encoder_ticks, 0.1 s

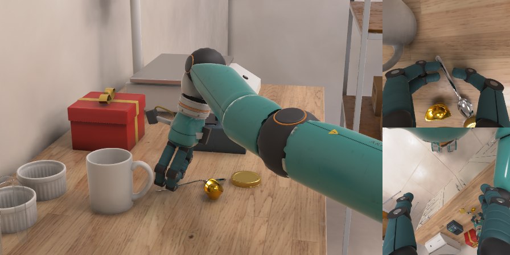R joints 165 41 -70 78 139 -115 0, 304 15 353, 0 0 -100, 0 100 0, 126, tips 0 -75 146, 12 74 147, -12 74 147. L joints 113 38 -59 31 -120 97 -38, 724 288 7, 11 27 -96, 63 -77 -15, 20, tips 0 19 129, 12 -18 130, -12 -18 130. Torso joints 382. Camera -119 778 459, 80 -51 -33, -54 -84 -1
3926,2518,1257,2938,3630,740,2045,126,0,-75,146,12,74,147,-12,74,147,3338,2481,1379,2397,686,3153,1619,20,0,19,129,12,-18,130,-12,-18,130,382

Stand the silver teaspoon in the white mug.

3926,2518,1257,2938,3630,740,2045,126,0,-75,146,12,74,147,-12,74,147,3335,2479,1378,2394,686,3148,1617,20,0,19,129,12,-18,130,-12,-18,130,382
